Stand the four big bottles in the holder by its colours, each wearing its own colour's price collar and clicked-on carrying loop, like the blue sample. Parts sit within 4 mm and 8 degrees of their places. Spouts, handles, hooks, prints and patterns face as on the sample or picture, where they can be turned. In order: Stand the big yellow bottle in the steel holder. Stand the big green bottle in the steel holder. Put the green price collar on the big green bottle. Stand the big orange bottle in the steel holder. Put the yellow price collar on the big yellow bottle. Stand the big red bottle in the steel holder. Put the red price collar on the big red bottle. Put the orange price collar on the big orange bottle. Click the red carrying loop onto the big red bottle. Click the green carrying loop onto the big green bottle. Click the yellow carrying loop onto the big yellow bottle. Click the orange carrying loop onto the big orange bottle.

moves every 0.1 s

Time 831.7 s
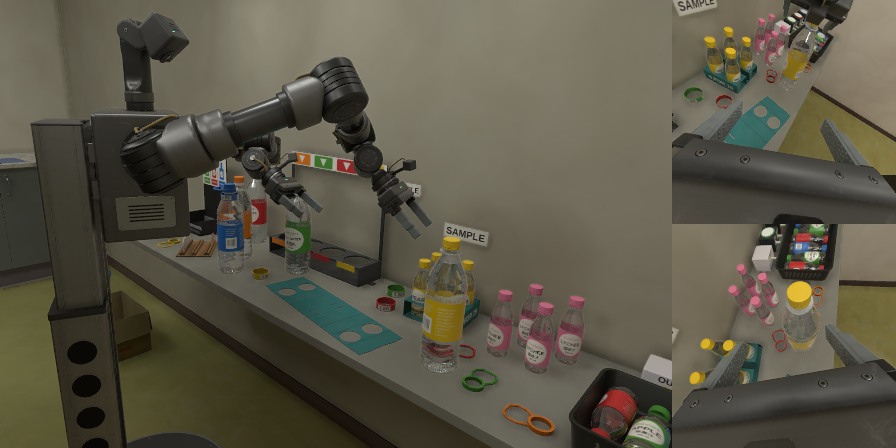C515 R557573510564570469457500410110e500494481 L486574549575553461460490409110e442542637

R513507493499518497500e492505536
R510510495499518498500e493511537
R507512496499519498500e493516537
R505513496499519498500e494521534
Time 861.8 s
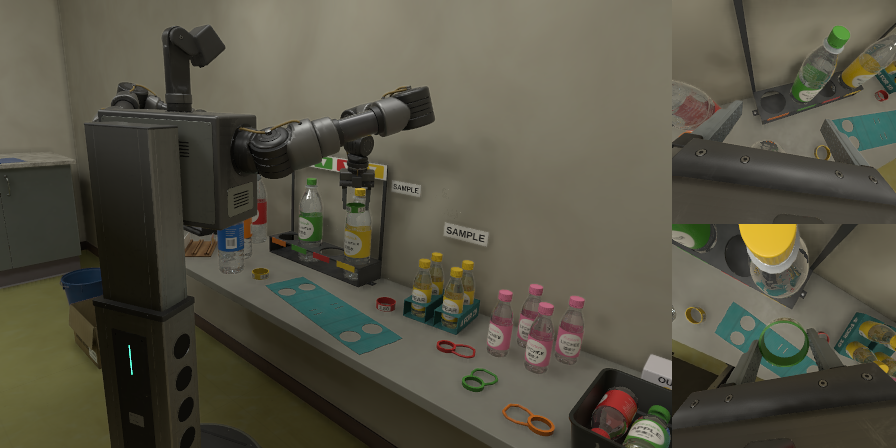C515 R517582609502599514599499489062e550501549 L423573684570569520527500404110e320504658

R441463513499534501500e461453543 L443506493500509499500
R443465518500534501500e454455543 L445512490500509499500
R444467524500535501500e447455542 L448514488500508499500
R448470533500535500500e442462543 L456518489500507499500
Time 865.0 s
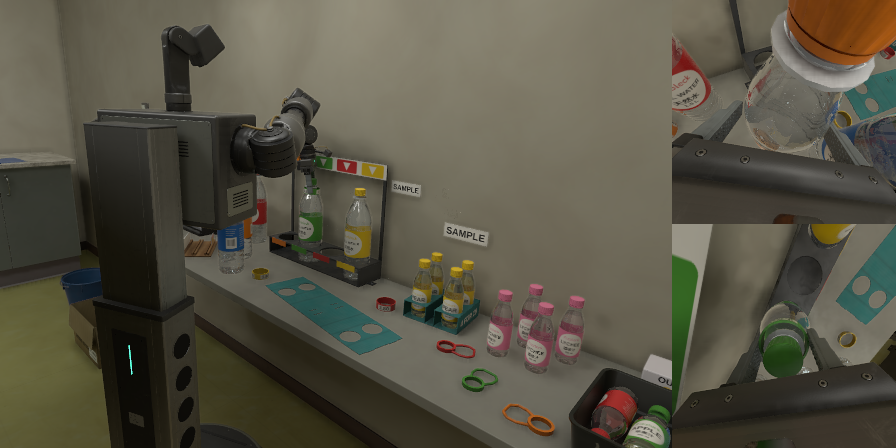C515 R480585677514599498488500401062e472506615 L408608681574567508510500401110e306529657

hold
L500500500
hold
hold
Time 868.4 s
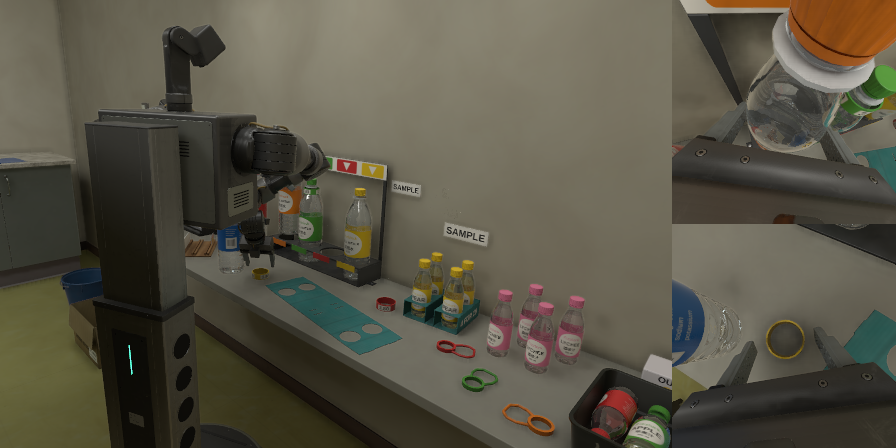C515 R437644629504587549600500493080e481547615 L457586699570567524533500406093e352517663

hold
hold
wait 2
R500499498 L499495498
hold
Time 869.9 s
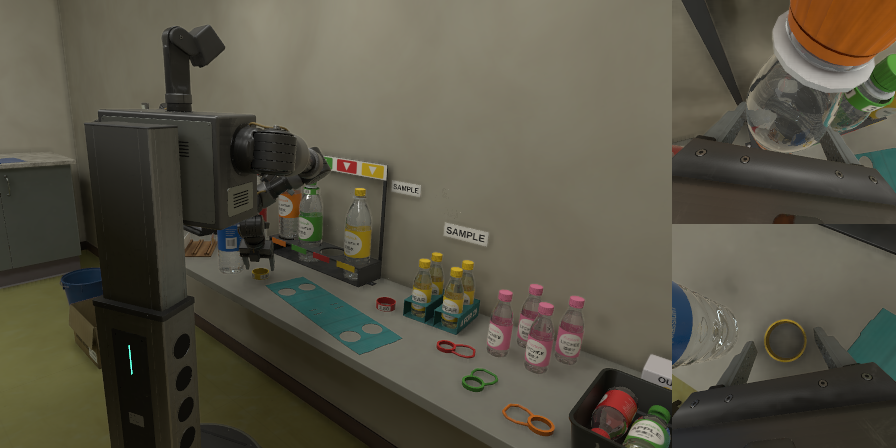C515 R437649630504587549600500493080e482551614 L457591699570567525533500406093e352521663

R500510501501500500500e508515495 L499536498
R500508500e510516494 L499534498
R500506500e509515494 L499525499
R499505499e505509497 L500513499
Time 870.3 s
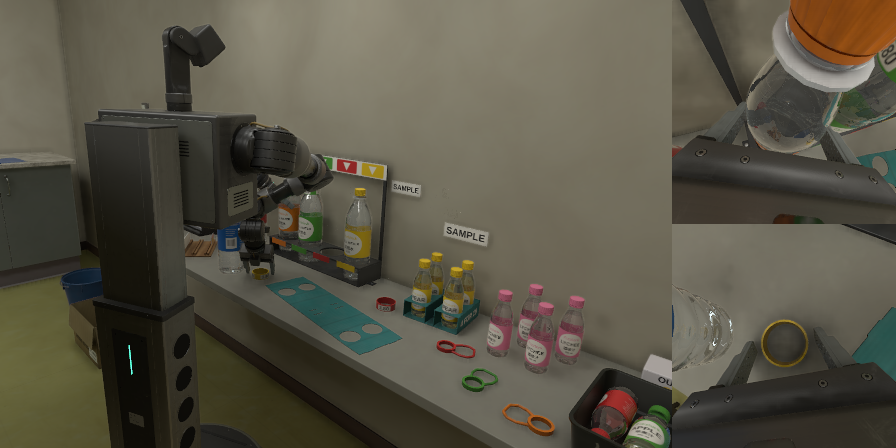C515 R437652631504587550600500493080e485557612 L457605699571566525533500406093e354531663

R499504499 L498506498
R499502499 L499499498
L498499498
hold
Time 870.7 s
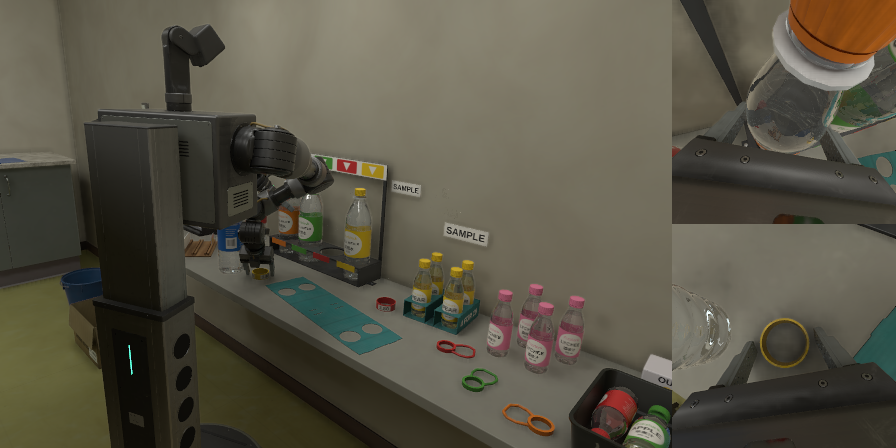C515 R437654631504586550600500493080e485558611 L457607699571566525533500406093e354533663

R500500500500500500480 L500501499499500500513
hold
L499502499
hold
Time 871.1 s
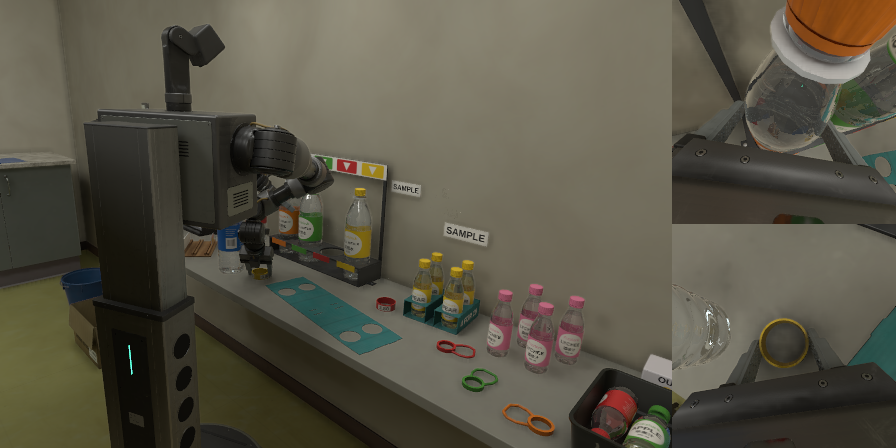C515 R437654631504586550600500493063e485558611 L457607698571566524533500406106e354533663

hold
hold
hold
hold
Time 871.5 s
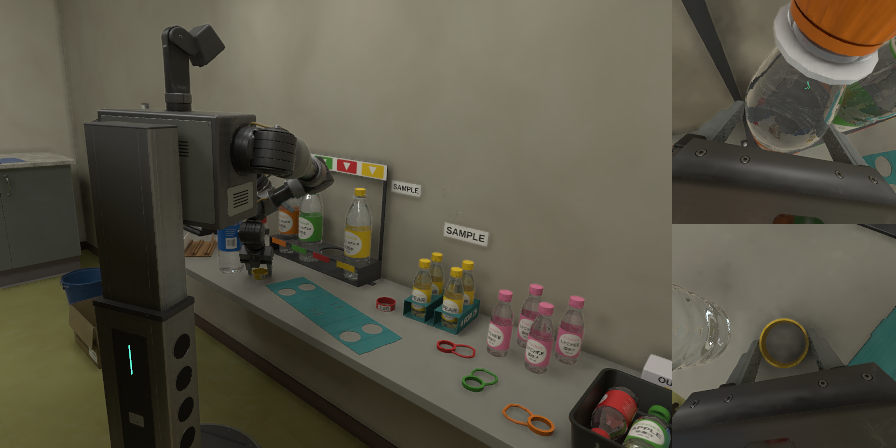C515 R437654631504586550600500493063e485558611 L457607699571566524533500406106e354533663

hold
hold
L500501500
R500500500
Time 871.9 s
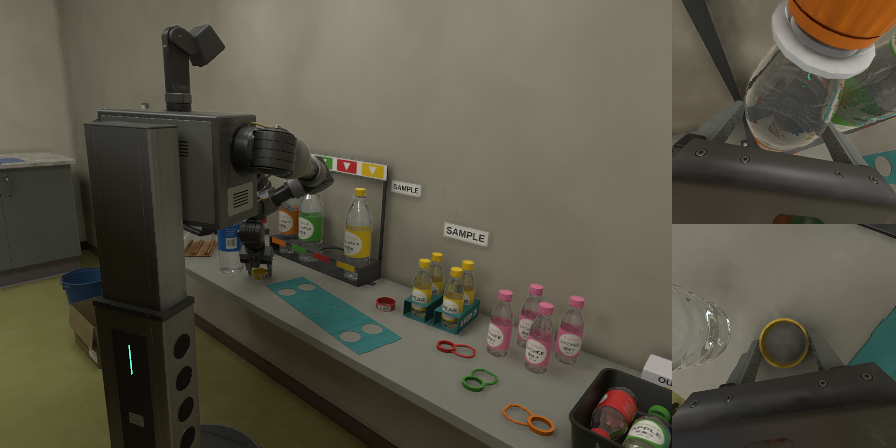C515 R437654631504586550600500493063e485558611 L457607699571566524533499406106e354533663

hold
hold
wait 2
R501488501503499500500 L495491498
R502474502506497500500 L489481496
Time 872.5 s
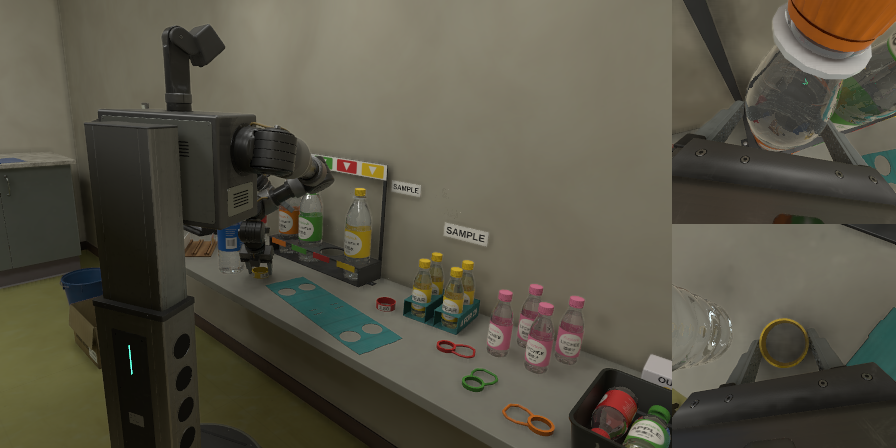C515 R437653631504586551600500493063e485558611 L456607698571566524533499406106e353533663

R506459505509496500500 L482469495500497500500
R512450507511495500500e509467506 L476462494500494501504e476467499
R518446509512494501500e517461504 L469461496500489501500e473463499
R524444511512493501500 L462464500500485502500e471467496
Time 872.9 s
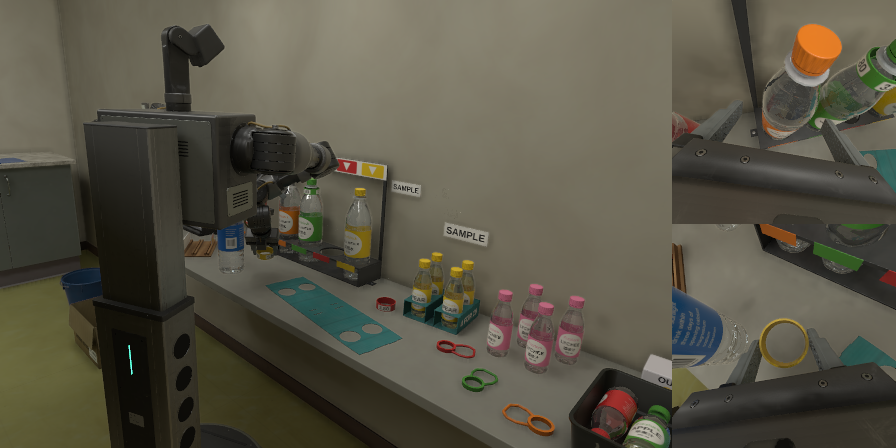C515 R441634633500578563600500500063e489546613 L447593697568567530540500408110e344521664

R529445513511493501500 L455473506499482502500e468476495
R530446514509494500500 L452479514499482501500e468481494
R532448514507494500500 L451486522499482500500e471487494
R532449513506493501500 L452490530500482500500
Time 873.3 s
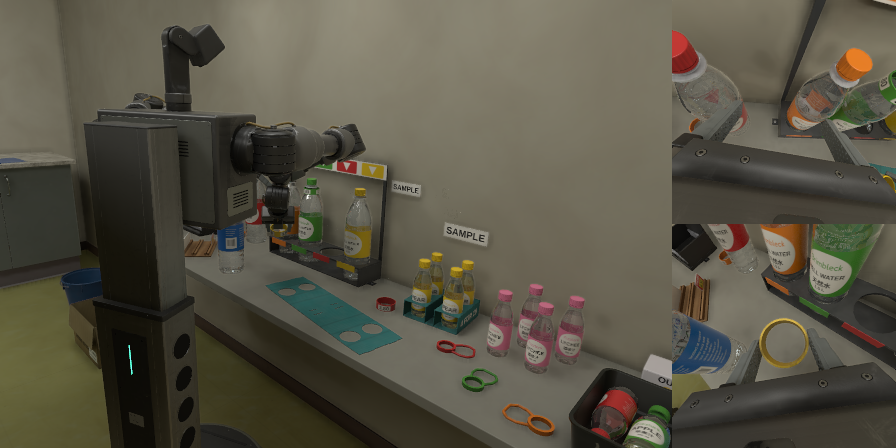C515 R454611638493569572599500510063e510531606 L426584704557568546564499423110e331513662

R535449513505493501500 L454493535500481500500
R536450512504493501500 L459495537501481500500
R538451511502493501500 L465497534501484500500
R538454509500493500500 L471501527501488500500
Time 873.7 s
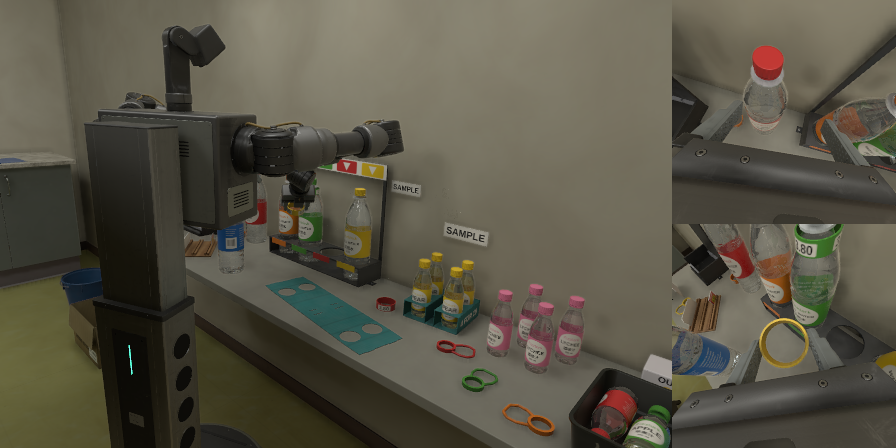C515 R469591642486566574598500519063e537524583 L412582718545567559580500439110e324512661

R541456508498493500500e538474444 L480504518501492500500
R544459505497493499500 L488506510
R547463502495493499500 L496504504
R549467499494493498500 L499502501
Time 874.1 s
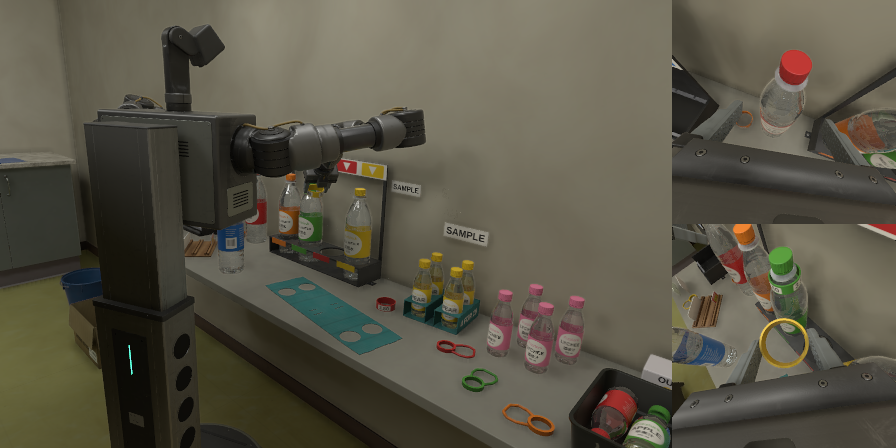C515 R487575643480570569596500529063e549515561 L408584722542567562583500444110e323514661

R552471495492494497500
R555477491491494496500 L500500500
R557482489489493496500e507487470
R557486488488493495500e503486478 Le503496501
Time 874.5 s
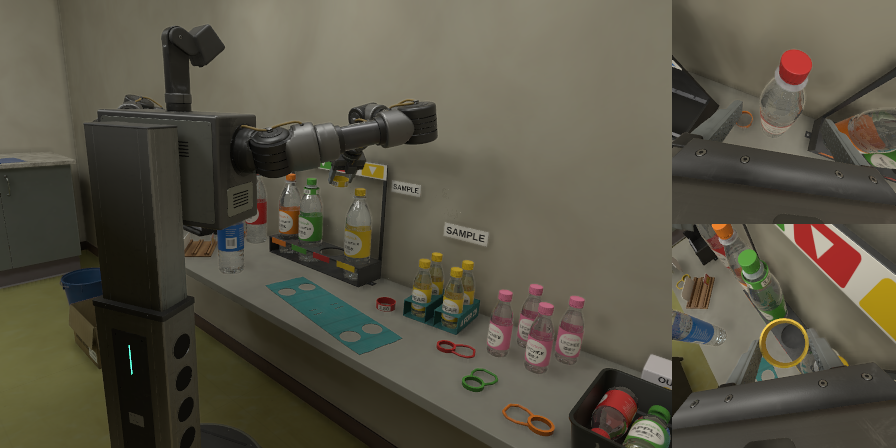C515 R509567639477579557593500537063e553510546 L408584722542567562583500444110e323514661

R550492488489495495500
R540499490491496496500
R527505493493497497500
R515507496496498497500
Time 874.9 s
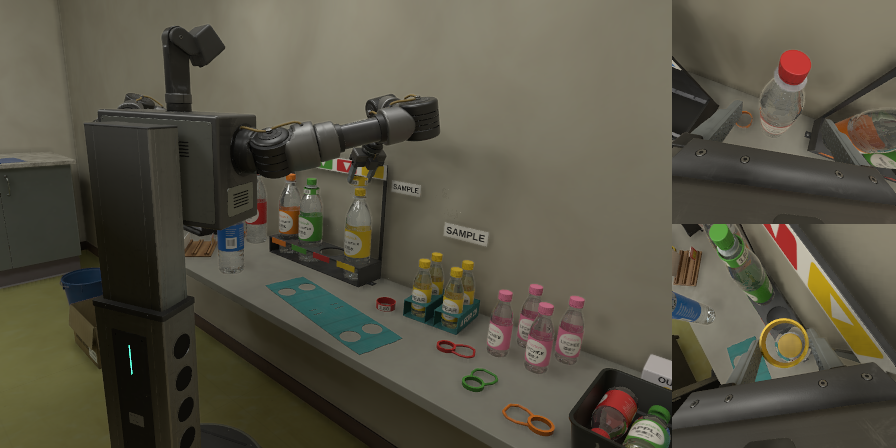C515 R522566635477585547591501542063e553508542 L408584722542567562583500444110e323513661

R506506498498500498500
hold
R500501500
hold
hold
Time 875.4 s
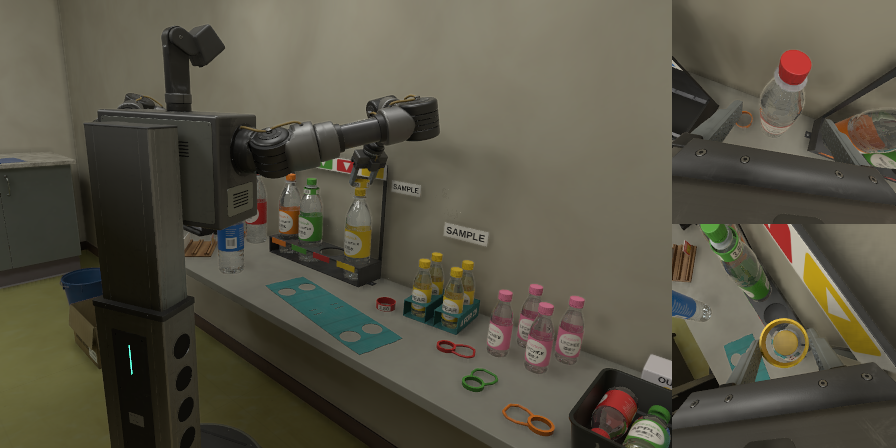C515 R524567634479586546591500542063e553508543 L408584722542567562583500444110e323513661

R500510500 L503510505500499500500
R500522500 L506522510
R500534500 L510535517499499500500
R500538500 L513541521
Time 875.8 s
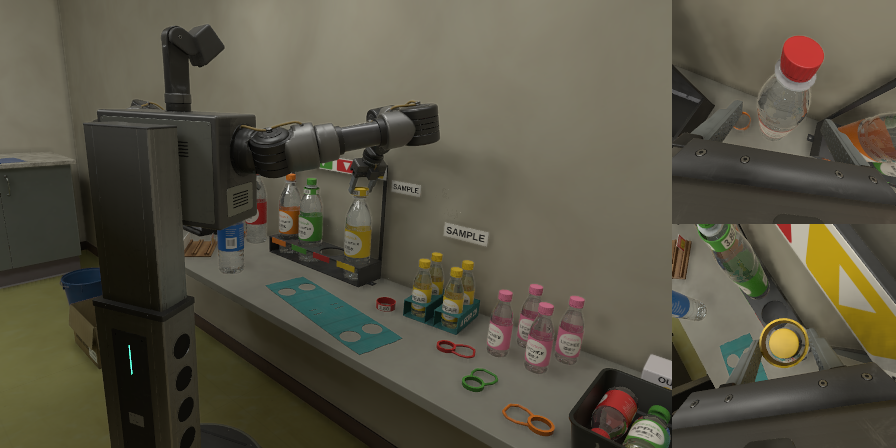C515 R524577634479586546591500542063e554511543 L411593727541567562583500445110e328519662

R500531500 L513542521
R500520499 L511537518
R500508499 L508526512
R500503499 L504517507
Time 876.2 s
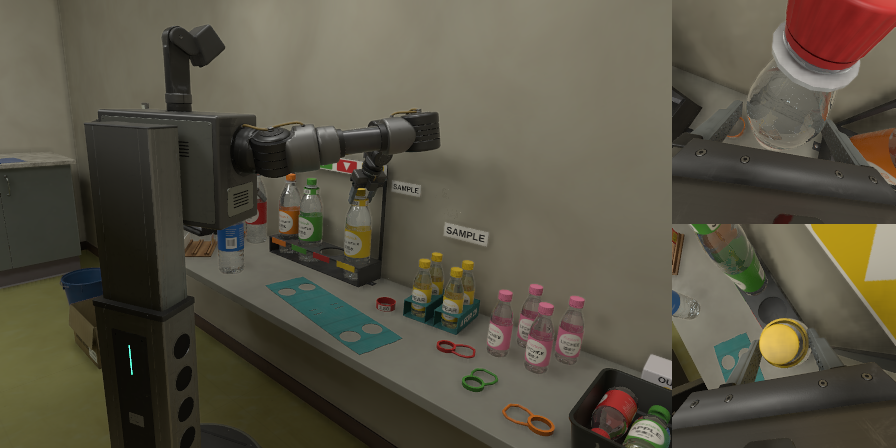C515 R524584634479586546591500542063e555516543 L415606733541567561583500445110e336530664

L502508504
hold
hold
R500501500499500500518 L500499500500500500469
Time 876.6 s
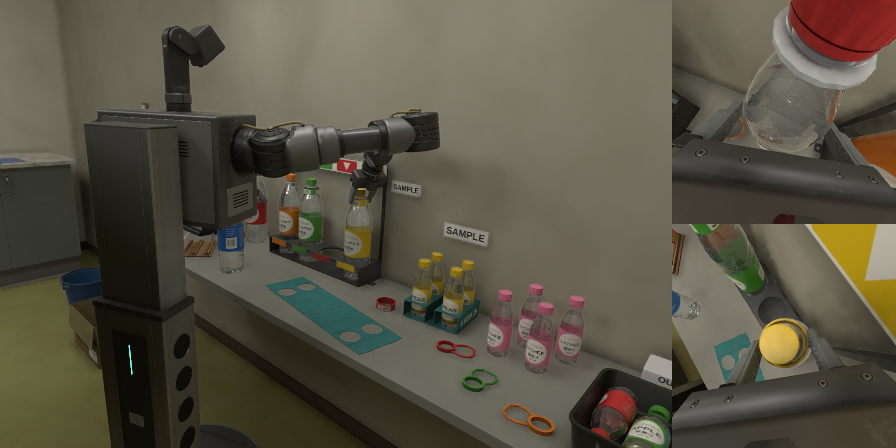C515 R524584634479586546591500542063e555516543 L415608734541567562583500445110e338532664

hold
hold
hold
hold
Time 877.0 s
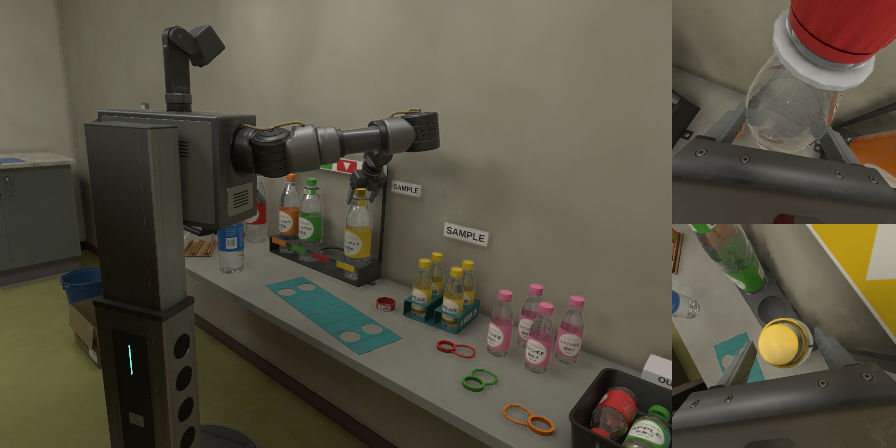C515 R524584634479587545591500542081e555516544 L415608734541567562583500445093e338531664

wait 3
R500486499e499491498 L500494499
R499474497500502499500e498485497 L500487497
R496468486499511499500e499482490 L502479490500499500500
R491475472498521499500 L503471483
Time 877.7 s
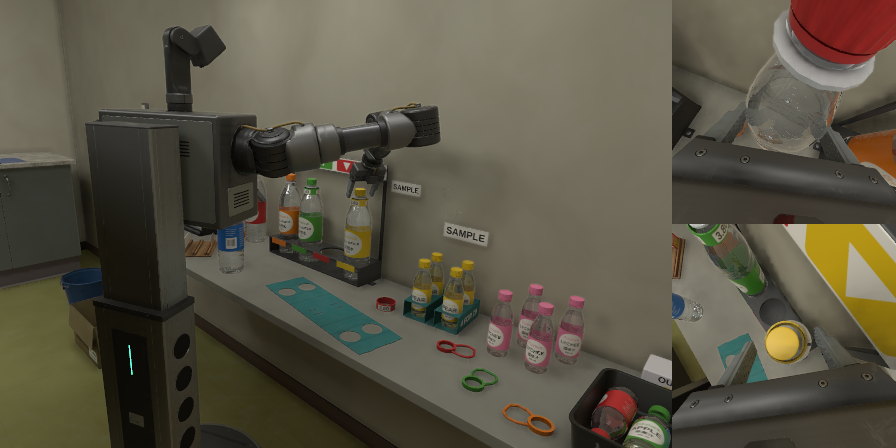C515 R523577633482587545593500537081e554511542 L415606733540569561583500445093e337529664

R487494463497529499500 L505467473502498499500e492476498
R483515463497532499500 L505463465502498499500e490473497
R483533470497533500500 L508462459501498499500e494471497
R484542477497533500500 L510464455501497499500e499474497
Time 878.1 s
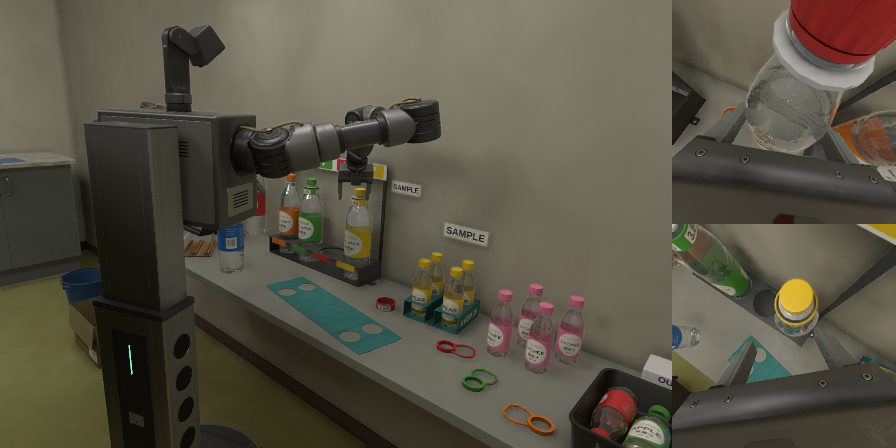C515 R517580620502589546600500497081e554509542 L417593720538568562585500447093e334519663

R487547483497534500500 L515468452501497499500e508475497
R490549486498534501500 L518472449502497499500e518475497
R493550488499534501500e474508560 L520475447501498499500e527476497
R496551490500533500500e468509561 L521479446501498499500e536477496
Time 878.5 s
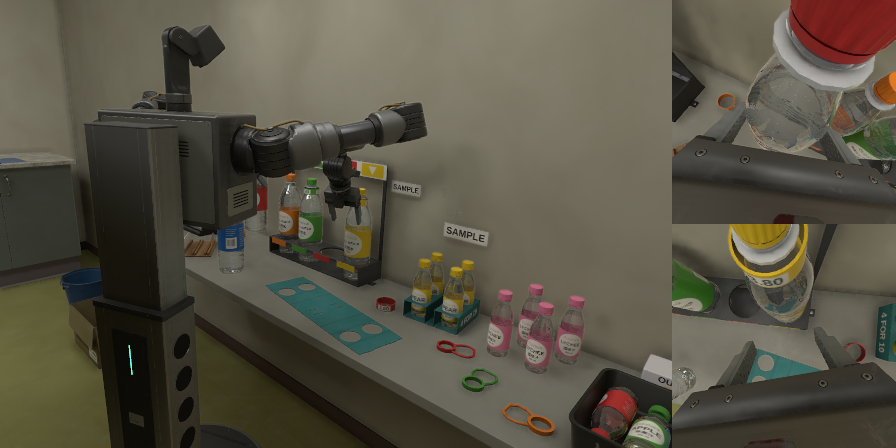C515 R513600615520590538588500453081e547512563 L422584701536568564587500451093e341509662

R498551492500534500500e464516560 L523481445501497499500e546475493
R500550493500533500500e466527552 L523484446502497499500e555476489
R501544495501529499500e471530541 L525484445501497500500e563467481
R501537496501524499500e476528530 L525486446501497500500e569458470
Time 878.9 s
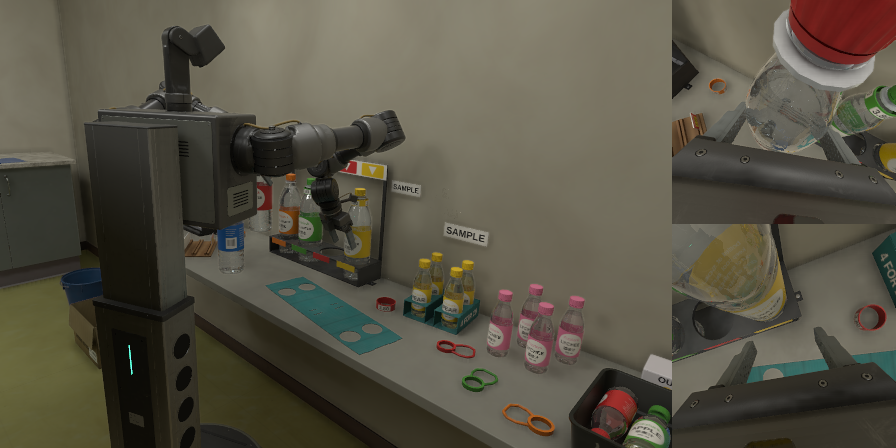C515 R512619613535590526560499420081e535521584 L430578680534568565589499454093e360499657

R501527496501516499500e484521519 L522488450501497500500e569454460
R500518497501510500500 L517492456502498500500e562460457
R500509498 L512495465502498500500e549475464
L509499474e536489475
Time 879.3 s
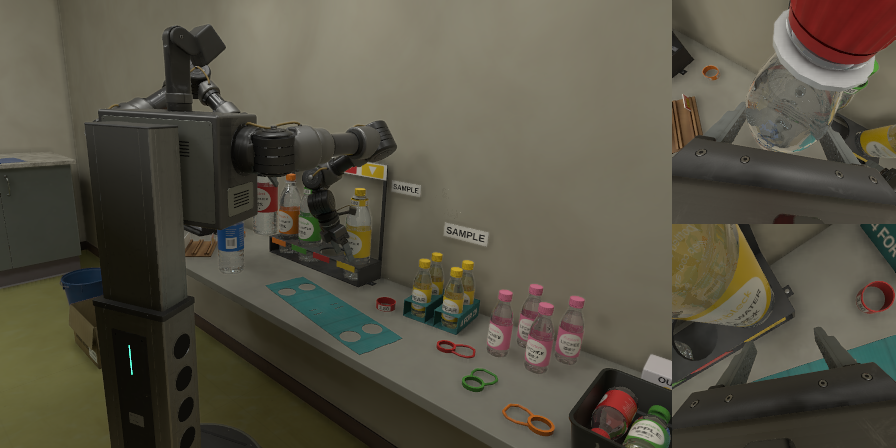C515 R513628612539590521546500411081e531527589 L437576662532568567590500457093e382485642

L505502485e522499486
L503503492e512502494
L500502497e506502497
Le503500498
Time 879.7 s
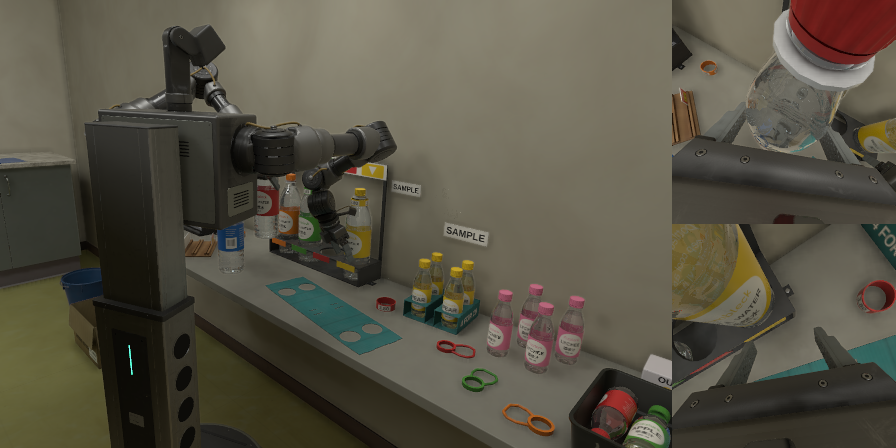C515 R513628612539590521547500412081e531527589 L439578658531568567591500458093e388485638

hold
hold
hold
B500500499
R499499499 B500500491
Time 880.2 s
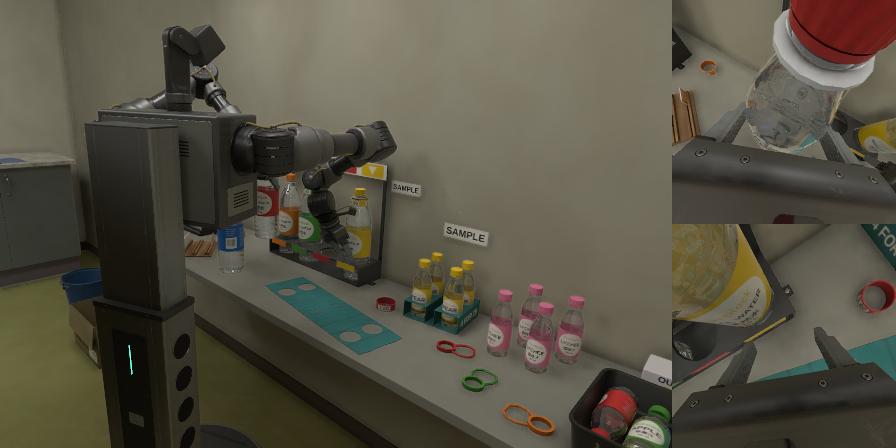C515 R513628612539590521546500411081e531527589 L439578658531568567591500458093e388485638

B500500475
R500499498 L501496497 B500500458
R502500497 L503496496 B500500444
R503500497500501500500 B500500437
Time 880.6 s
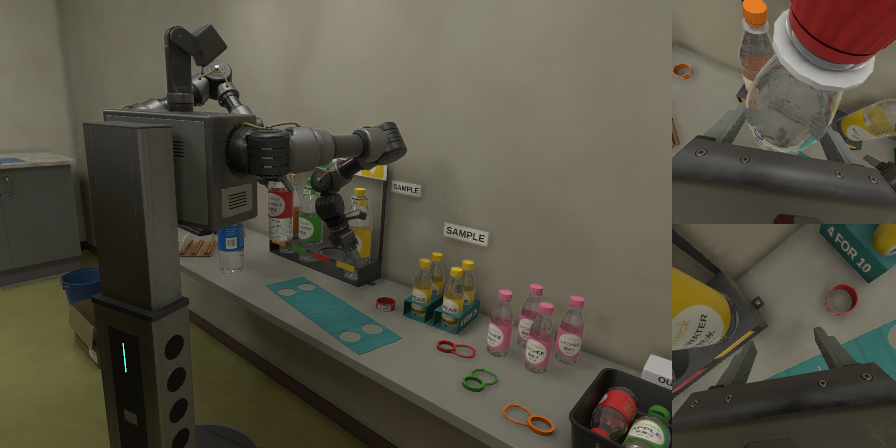C515 R523628595542590515534500406081e537527574 L456578651540568562584500446093e400485639

B500500433
R499499499 L499496499 B500500436
B500500444
B500500458
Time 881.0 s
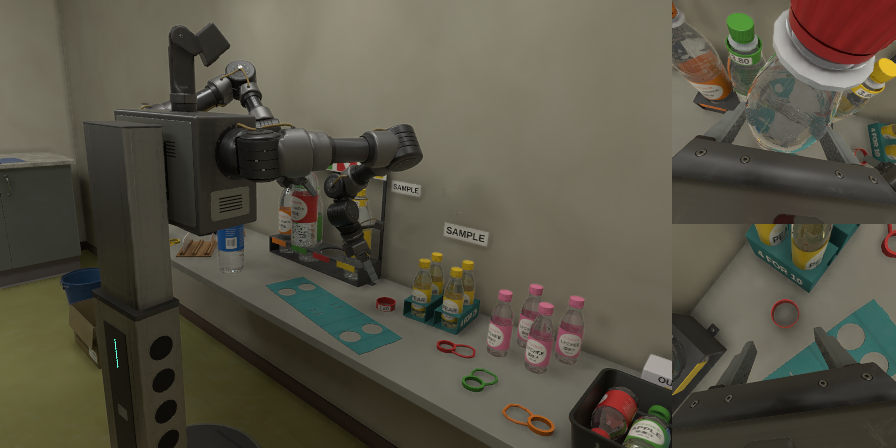C515 R533628571544590507516500401081e543527546 L477578638551568554573500432093e421485636

B500500473
R498499501 L497497500501500499500 B500500488
R498499502500499500500 L496497501
hold
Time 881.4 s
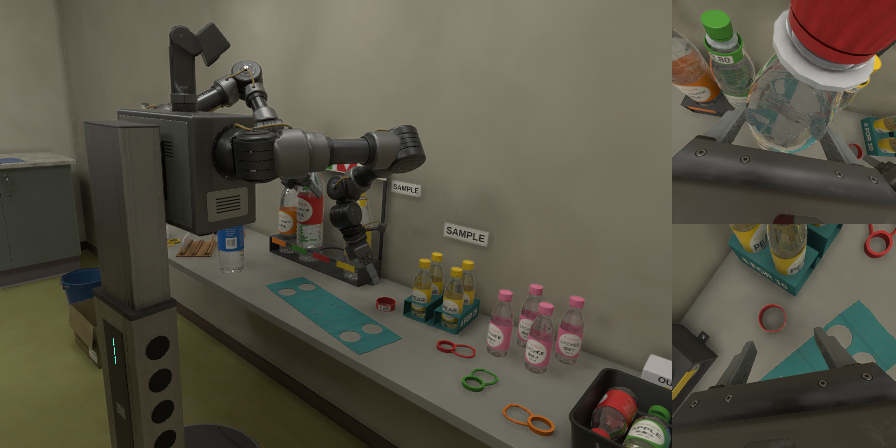C515 R534628566544590506513500401081e543527539 L481578635553567552570500429093e427485634

hold
hold
hold
hold
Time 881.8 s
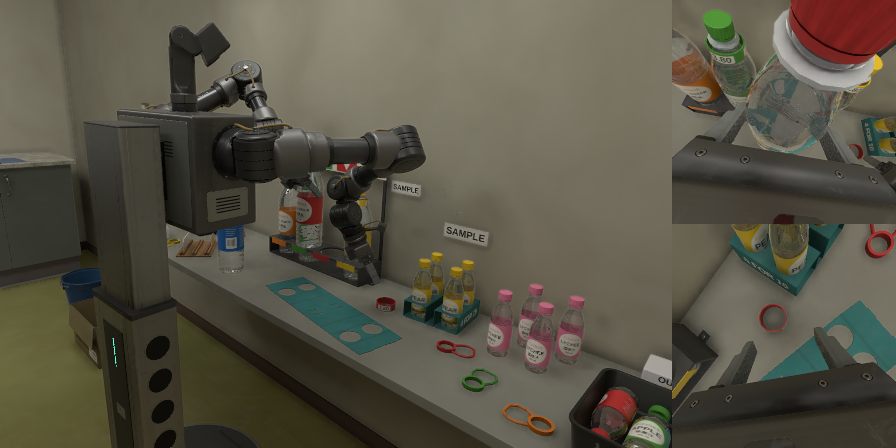C515 R534628567544590506513500401081e543527539 L480578635552567552571500429093e426485634

hold
R499499500500501500500
R503499501500506500500 L502494502
R507498502500512500500 L507492506501499499500
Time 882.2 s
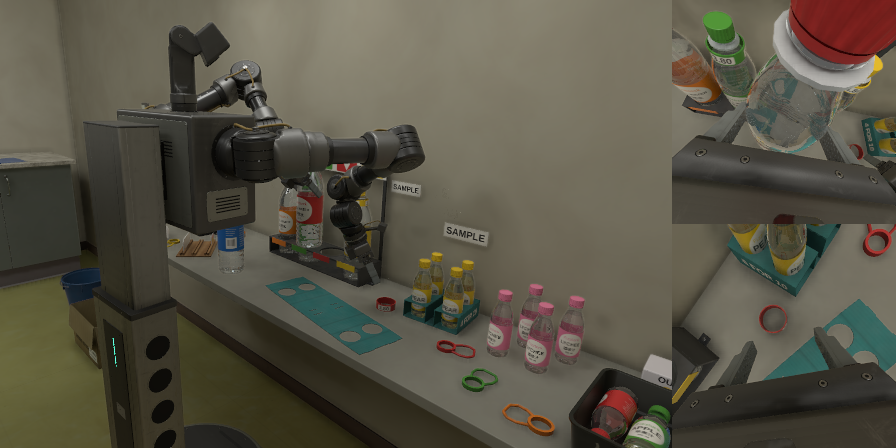C515 R535628567544590504508500400081e543527539 L481577636552567552571500429093e426485635

R509499504500520500500e492490514 L513492513501498499500
R511501505500525500500e489490519 L518494518501498499500
R512503506500529501500e492495514 L523497525501497499500
R512503505500531501500 L527500528501497499500
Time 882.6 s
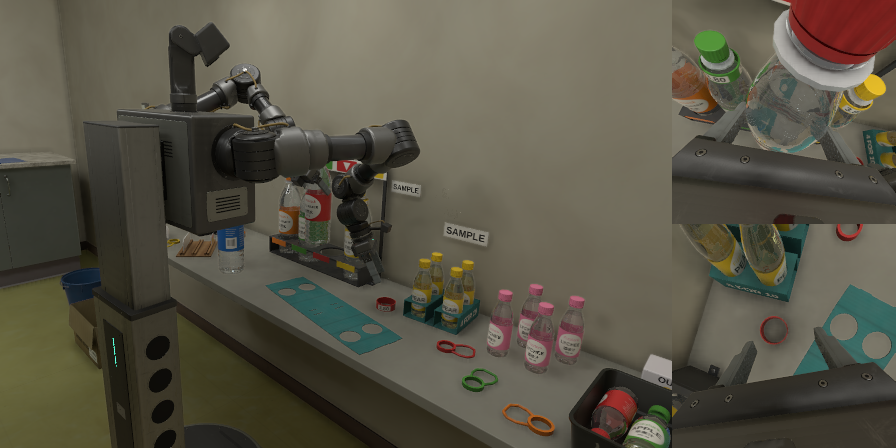C515 R539628569542590489474500403081e541524545 L489577644550567554573500432093e425487638

R511504505500531501500 L528505528501497499500
R511506505501531501500 L527510525500497499500
R510507505501531501500 L521512520500497498500
R509507505501531500500 L515510515501498498500
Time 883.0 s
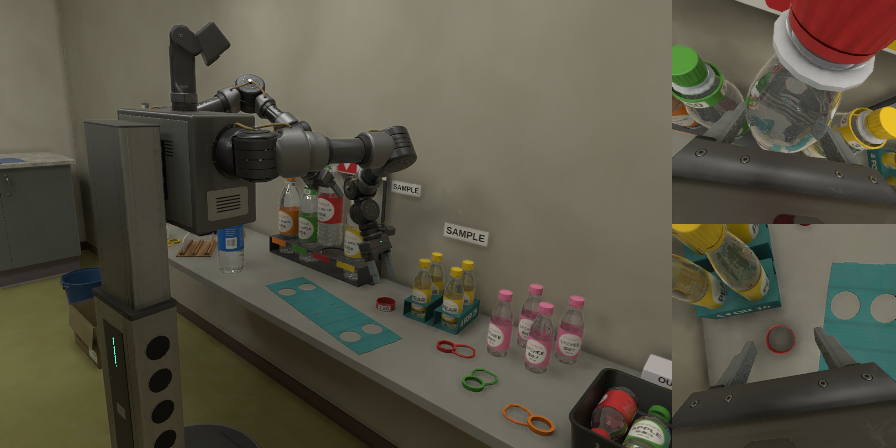C515 R544631571532591473436500423081e539528548 L499582653548567556576499435093e427495642

R507508505501531500500e494511510 L508507508501499499500
R505510505501531501500e491506514 L504504504
R503512505501531501500e491510513
R501513504501531500500e492514508
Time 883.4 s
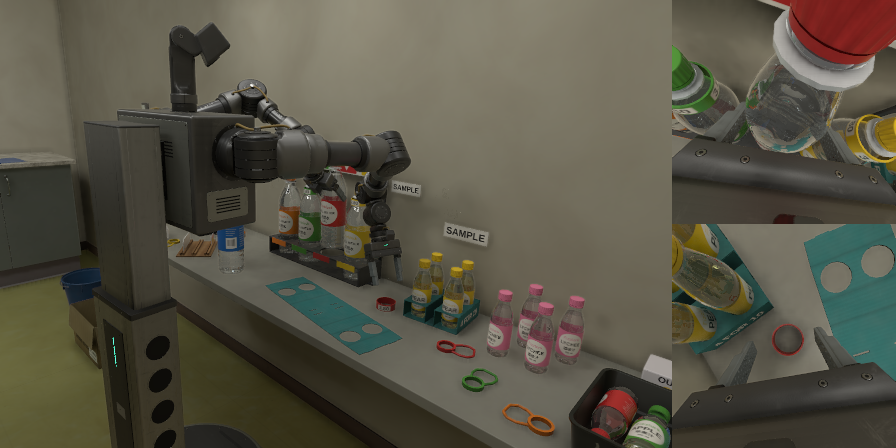C515 R546636574517591463410500457081e536532552 L501585656548567556576500435093e428499642

R499515502502531500500 L499497498
R498515502502530500500
R498514500502526501500
R498512500502522500500
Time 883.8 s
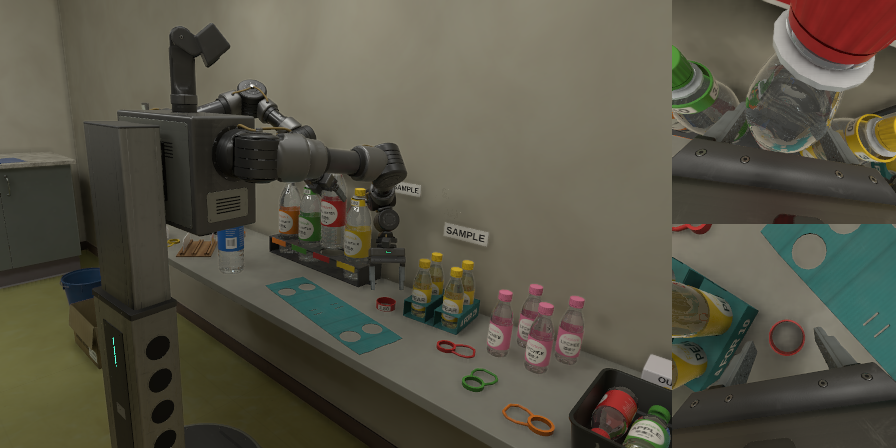C515 R546641574503592461400500491081e535540554 L502585655548567556576500435093e428500642

R498508500501515500500
R498507499501510500500
hold
hold
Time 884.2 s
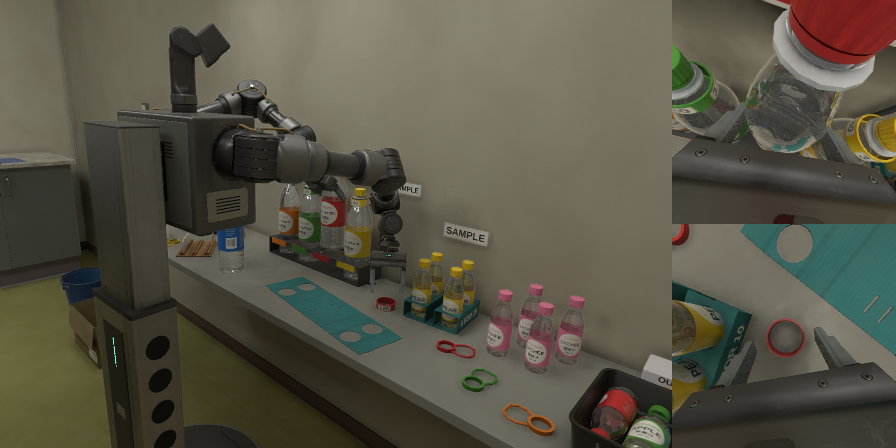C515 R545644575497593463400500507081e535543553 L502585655548567556576500435093e428500642

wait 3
L498495499
R498498499 L498495498
hold
hold
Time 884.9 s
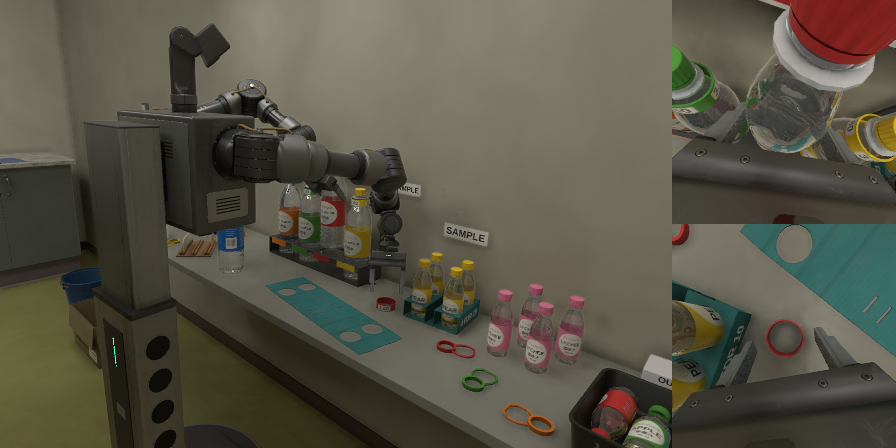C515 R545644575497593463400500506081e535543553 L501585655548567556576500435093e428499642

hold
R500505499 L499501499e504501497
R500511498 L500506499e506505497
R499514497 L500513499e507510498
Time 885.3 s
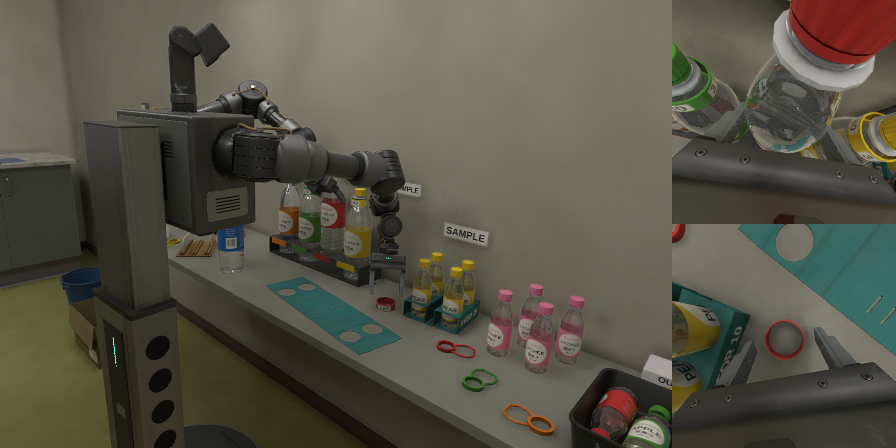C515 R545647574497593462400500506081e534545553 L502587655548567557576500435093e429500642

R500513498 L499518499e506516501
R499512498 L498529499501500500500e505530507
R499510498 L498536498e506539508
R499508499500500499500 L499534499e505533505
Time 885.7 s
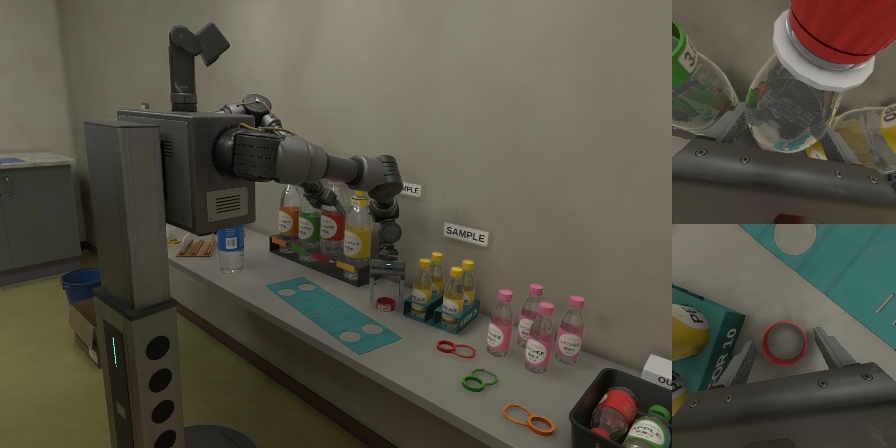C515 R545651574497593463400500507081e533548554 L502600655548567557576500436093e431511644

R499507499 L499525499e502527505
R499506498 L499513498e500520505
R500504498 L498506497e499515505
R499502499 Le498507504
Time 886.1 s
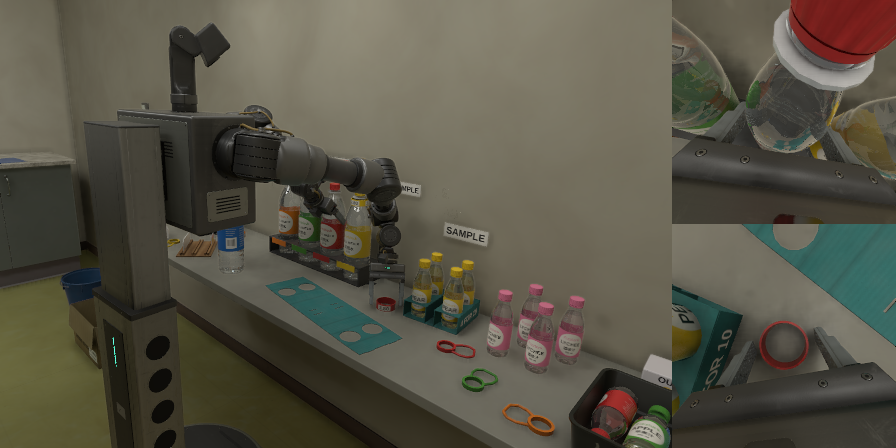C515 R545654573498593462400500507081e532550554 L502607655548567557577500436093e431520646

hold
hold
R500500499500500500480 L499501499500500500513
hold
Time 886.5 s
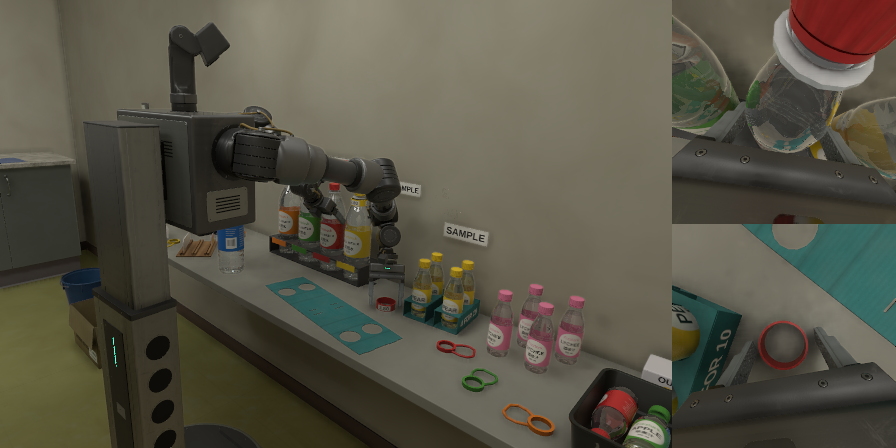C515 R545654573498593462400500507074e532551554 L502607656548567557577500436093e431521646

L499501499
R500499500
hold
hold
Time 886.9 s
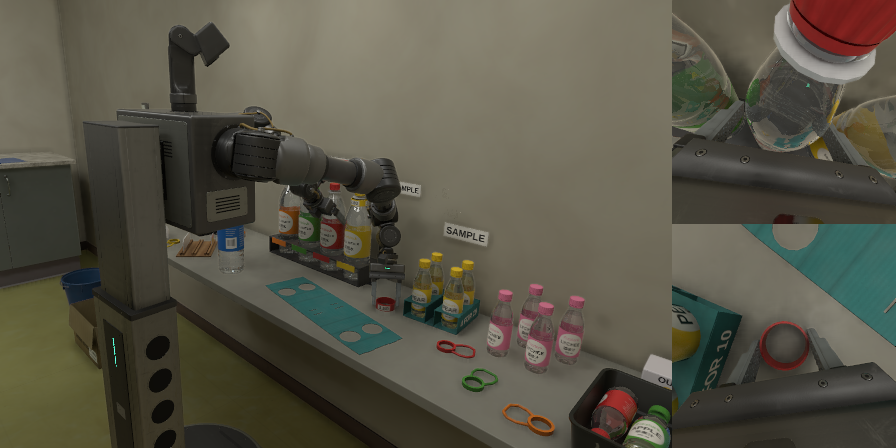C515 R545654573498593462400500507063e532551554 L501607655548567557577500436106e431521646

hold
hold
hold
L500500500
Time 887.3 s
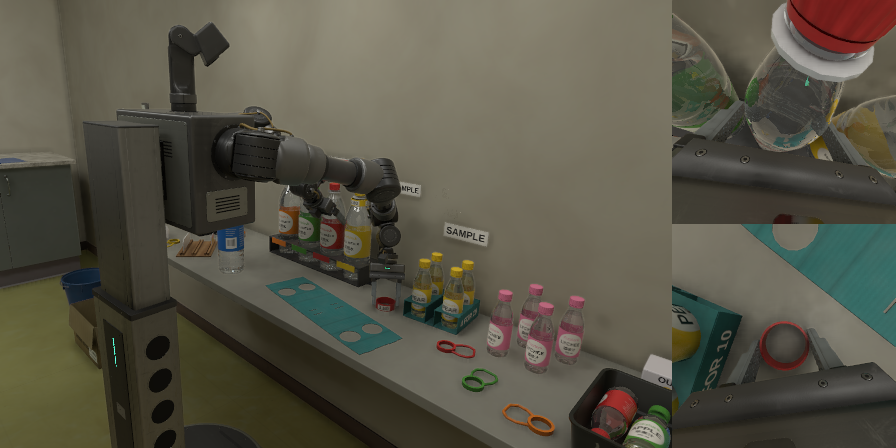C515 R545654573498593462400500507063e532551554 L501607655548567557577500436106e431521646

R501500501
L500501501
hold
L500500500
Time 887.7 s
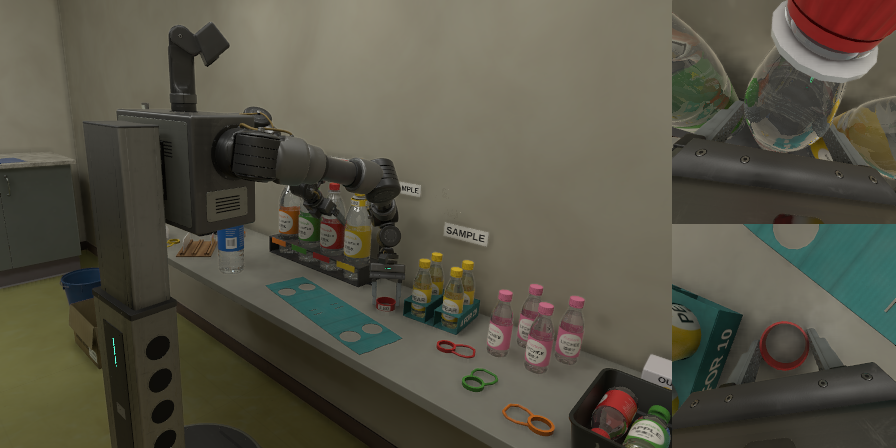C515 R545654573498593462400500506063e532551555 L502607655548567557577500436106e431522646

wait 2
R500488500500494500500 L496489495
R501475500501487500500 L491478490e499481498
R501463501501479500500 L484465486e497469497
R500457500501473500500 L477458485499499500485e494462497
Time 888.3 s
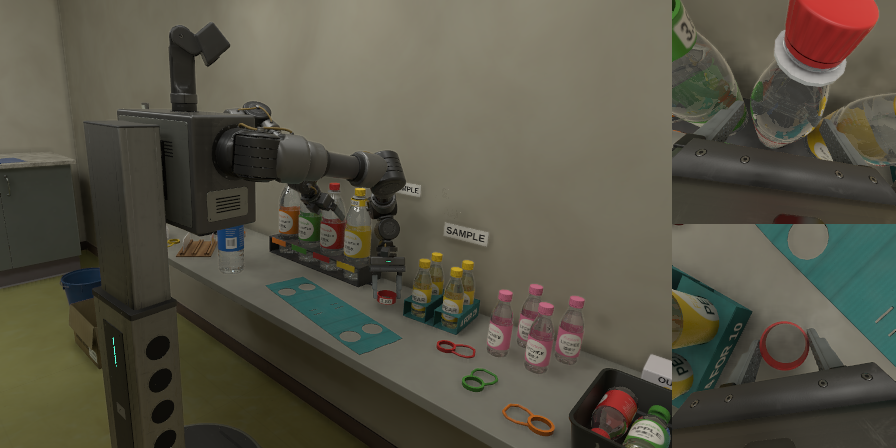C515 R546646574504593463400500491063e535543552 L498600652548567557576500435106e430515646

R500453502501469500500 L464460493499496501500e489454497
R499451504501468501500 L453468504498493501474e484453498
R497451505500467501500 L444479516498491502500e477459505
R495451506500467500500 L441487523497491502500e473464507
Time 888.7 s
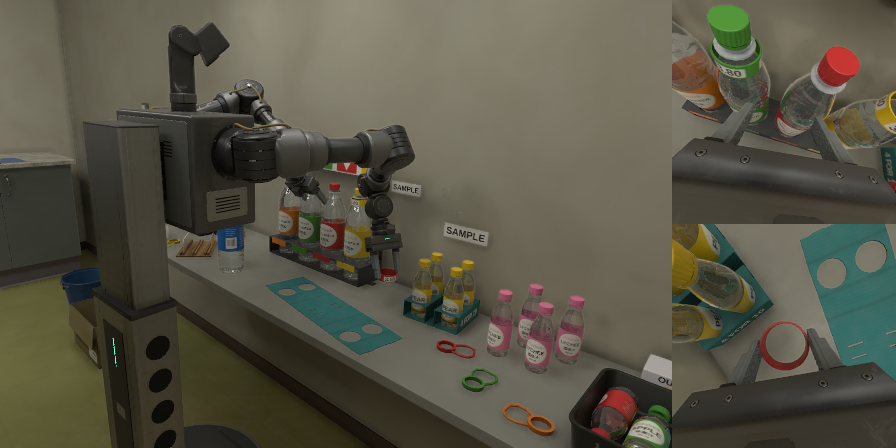C515 R545627575518594470413500450063e539526549 L482587653543568559581500441080e424498646

R493451507500466500500 L440494528497490502500e469472513
R492452508500467501500e495450493 L441498529497490502500
R490452510500466501500e492447492 L442502531498490502500
R487453511500466501500e491453491 L444505533498490502500
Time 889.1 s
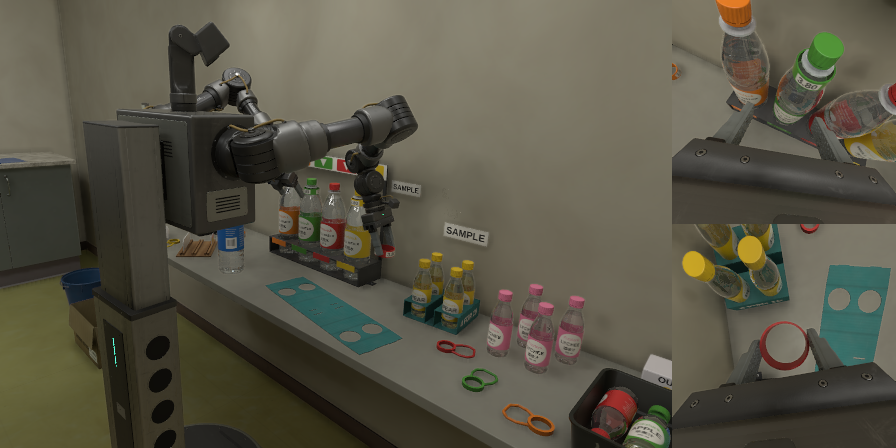C515 R543608578529594481445500416063e537507546 L460586665534571561588500452080e411490653

R484455512500467500500e492461489 L446507535498491502500
R483456513500467500500e492464488 L448508536497491501500e449509531
R481457515500467501500 L450510538497491501500e446514530
R479458516500467501500 L451512540498490501500e446517527
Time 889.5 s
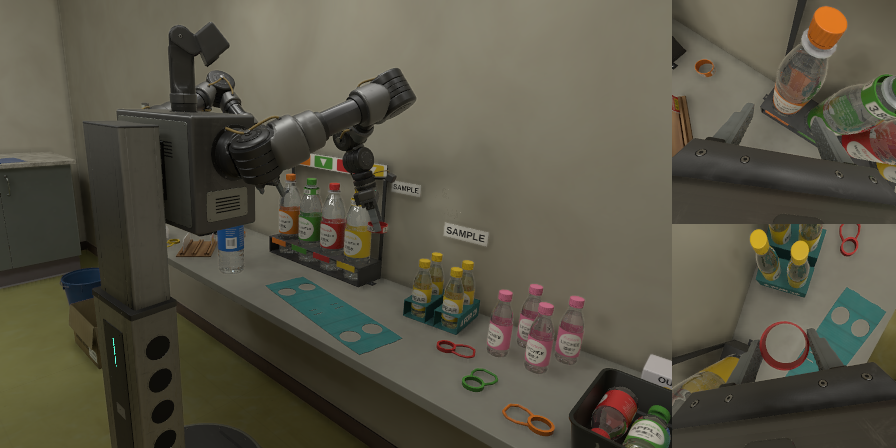C515 R536591583534594496488500401063e534492541 L440589680525574562593500463080e393493666

R477459518500467500500 L454514542498490501500
R475460519500467500500 L456516543498491501500e441526522
R474462522500467500500 L459517544498491500500e440533519
R474464525500467500500 L461519545498491500500e443538515
